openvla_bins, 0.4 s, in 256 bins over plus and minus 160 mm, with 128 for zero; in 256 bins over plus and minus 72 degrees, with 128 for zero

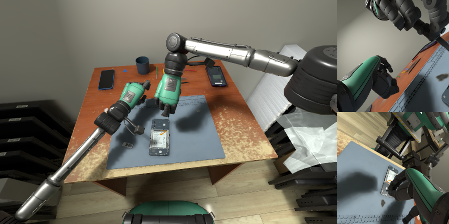R 8 -6 519, -9 53 84, -20 82 -54, 0, tips 13 38 125, 21 48 122, 4 54 123, -9 33 67, -19 34 62. L -93 -86 607, 26 -20 94, -38 88 29, 10, tips 17 -29 107, 18 -65 108, 6 -43 74, -10 -40 66, -21 -40 60. Base. Head 0 44. Camera 1257, 0 -60 -80

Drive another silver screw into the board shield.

128 129 128 128 130 130 1 128 128 128 128 128 128 128 128 128 128 128 128 128 128 128 128 128 128 128 128 128 27 128 128 128 128 128 128 128 128 128 128 128 128 128 128 128 128 128 128 128 128
